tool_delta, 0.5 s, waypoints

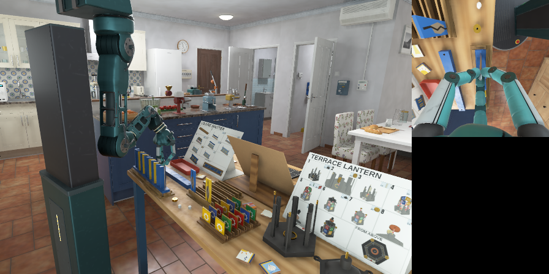R -190 415 1111, 0 100 0, -100 0 -7, 2, tips 0 -9 153, 9 5 153, -7 4 153. Base. Camera 589, 0 25 97, 100 -2 0

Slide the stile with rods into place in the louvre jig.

R500500497499500499513t500492499i507504499m492504499 B500500500
